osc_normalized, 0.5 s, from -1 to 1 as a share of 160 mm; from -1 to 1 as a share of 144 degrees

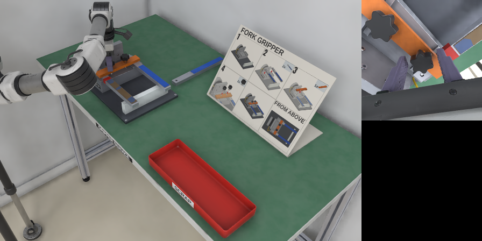R 662 115 96, 0 0 -100, -23 -97 0, 50. Base. Camera 438 -1140 949, 28 68 -68, 92 -38 0

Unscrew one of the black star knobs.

[-0.001, -0.002, -0.002, 0.000, 0.000, 0.000, 0.99, 0.000, 0.000, 0.000]
